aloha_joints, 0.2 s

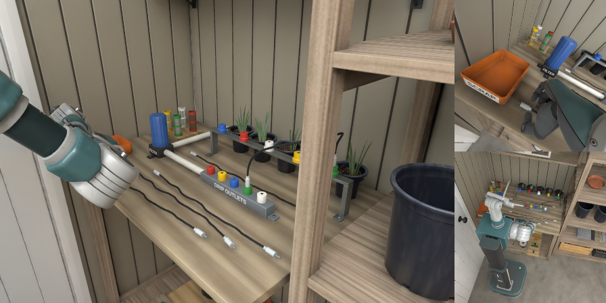R joints 39 4 -85 99 4 -78 89, 389 229 23, -4 27 -96, 99 12 -1, 14, tips 17 26 107, 17 68 107, 7 43 74, -10 40 66, -21 39 60. Torso joints 749. Base. Camera 113 -748 480, 57 71 -41, 78 -63 -2
[0.679, 0.071, -1.484, 1.723, 0.076, -1.366, 1.554, 0.15, 0.017, 0.026, 0.107, 0.017, 0.068, 0.107, 0.007, 0.043, 0.074, -0.010, 0.040, 0.066, -0.021, 0.039, 0.060, 0.749, 0.000, 0.000, 0.000]

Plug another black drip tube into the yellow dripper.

[0.680, 0.074, -1.484, 1.726, 0.075, -1.366, 1.553, 0.15, 0.017, 0.025, 0.107, 0.017, 0.068, 0.108, 0.007, 0.044, 0.074, -0.010, 0.040, 0.065, -0.021, 0.039, 0.060, 0.749, 0.000, 0.000, 0.000]
